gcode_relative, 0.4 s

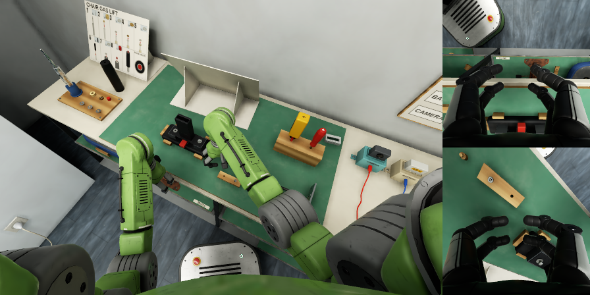R 463 -39 83, 1 0 -100, -13 99 0, 21, tips 18 -19 131, 18 19 131, -18 19 131, -18 -19 131. L 402 197 74, 0 0 -100, 55 83 0, 46, tips 18 31 147, 18 -31 147, -18 -31 147, -18 31 146. Base. Camera 99 -7 815, 50 -5 -86, -10 -99 0

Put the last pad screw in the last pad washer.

T1 G91 G1 X-62.6 Y-36.1 Z-19.1 A0.1 B0.1 C-29.8 S21.0
T2 G91 G1 X0.0 Y0.0 Z0.0 A0.0 B0.0 C0.0 S45.8
